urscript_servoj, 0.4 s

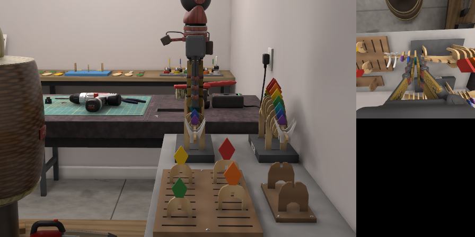R joints -12 24 34 87 0 34 13, 596 116 154, 0 0 -100, 3 100 0, 5. Torso joints 414. Camera 527 -1311 382, 2 98 -19, 100 -2 0
servoj([-0.2011, 0.4231, 0.5944, 1.5268, 0.0009, 0.5923, 0.2313])
rq_move(246)
set_torso([0.414])

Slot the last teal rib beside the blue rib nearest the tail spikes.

servoj([-0.2057, 0.4320, 0.5954, 1.5213, -0.0157, 0.5912, 0.2497])
rq_move(217)
